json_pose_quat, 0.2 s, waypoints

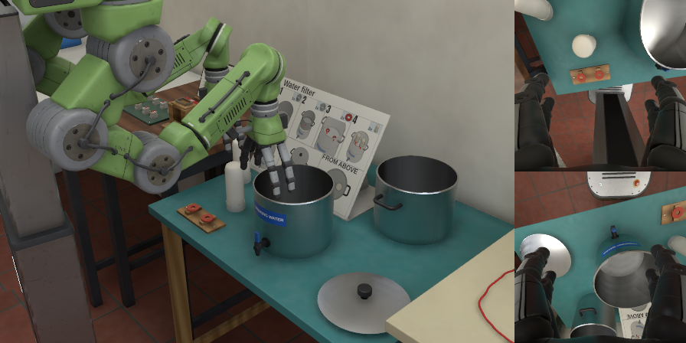R 358 -132 251, 1 0 -100, 0 100 0, 126, tips 18 -74 147, 18 74 147, -18 74 147, -18 -74 147. L 366 113 250, 1 0 -100, 0 -100 0, 126, tips 18 74 147, 18 -74 147, -18 -74 147, -18 74 147. Base. Camera -203 -1147 886, 41 78 -47, 88 -48 -3
{"right": {"position": [0.358, -0.132, 0.251], "rotation": [0.003, 0.000, 1.000, -0.002], "gripper": 0.126, "thumb": [0.018, -0.074, 0.147], "index": [0.018, 0.074, 0.147], "middle": [-0.018, 0.074, 0.147], "ring": [-0.018, -0.074, 0.147]}, "left": {"position": [0.366, 0.113, 0.250], "rotation": [0.002, 1.000, 0.000, 0.003], "gripper": 0.126, "thumb": [0.018, 0.074, 0.147], "index": [0.018, -0.074, 0.147], "middle": [-0.018, -0.074, 0.147], "ring": [-0.018, 0.074, 0.147]}, "base": [0.000, 0.000, 0.000]}

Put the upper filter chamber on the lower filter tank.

{"right": {"position": [0.362, -0.134, 0.249], "rotation": [0.001, 0.000, 1.000, -0.001]}, "left": {"position": [0.371, 0.111, 0.249], "rotation": [0.001, 1.000, 0.000, 0.001]}, "base": [0.035, -0.017, -0.013]}
